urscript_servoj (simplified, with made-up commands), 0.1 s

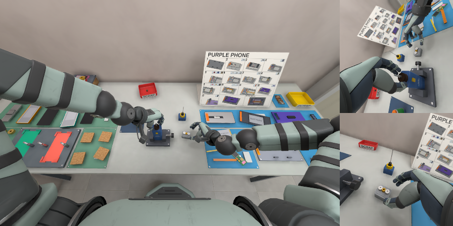R joints 102 54 42 139 8 52 -24, 407 -111 48, 11 55 -83, 98 -20 0, 46, tips 13 10 105, 20 69 106, 5 68 105, -8 34 55. L joints 148 15 25 136 3 13 -38, 397 59 137, 0 0 -100, -70 71 0, 29, tips 12 -19 105, 19 -60 105, 6 -60 106, -8 -34 55. Torso joints 749. Base. Head 0 55. Camera 126 -1 621, 57 0 -82, 0 -100 0
right: servoj([1.7860, 0.9490, 0.7399, 2.4267, 0.1349, 0.9031, -0.4197])
right: rq_move(110)
right: set_thumb([0.013, 0.010, 0.105])
right: set_index([0.020, 0.069, 0.106])
right: set_middle([0.005, 0.068, 0.105])
right: set_ring([-0.008, 0.034, 0.055])
left: servoj([2.5749, 0.2544, 0.4395, 2.3699, 0.0585, 0.2304, -0.6565])
left: rq_move(163)
left: set_thumb([0.012, -0.019, 0.105])
left: set_index([0.019, -0.060, 0.105])
left: set_middle([0.006, -0.060, 0.106])
left: set_ring([-0.008, -0.034, 0.055])
set_torso([0.749])
set_base([0.000, 0.000, 0.0000])
set_head([-0.0013, 0.9606])

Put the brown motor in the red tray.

right: servoj([1.7858, 0.9494, 0.7398, 2.4274, 0.1342, 0.9035, -0.4207])
right: set_thumb([0.013, 0.010, 0.104])
right: set_middle([0.005, 0.069, 0.105])
right: set_ring([-0.008, 0.034, 0.056])
left: servoj([2.5359, 0.2455, 0.4348, 2.3644, 0.0509, 0.2631, -0.6712])
left: rq_move(164)
left: set_thumb([0.013, -0.018, 0.105])
left: set_index([0.020, -0.060, 0.105])
left: set_middle([0.006, -0.061, 0.106])
set_head([0.0007, 0.9599])
